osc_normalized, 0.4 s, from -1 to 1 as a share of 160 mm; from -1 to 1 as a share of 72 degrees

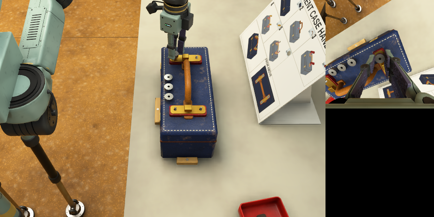R 608 219 973, -1 0 -100, 54 84 0, 22. Base. Camera 521 -524 1639, 4 62 -78, 100 -8 -1

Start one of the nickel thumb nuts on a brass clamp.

[0.001, -0.001, -0.014, -0.001, 0.000, -0.118, 0.72, 0.000, 0.000, 0.000]
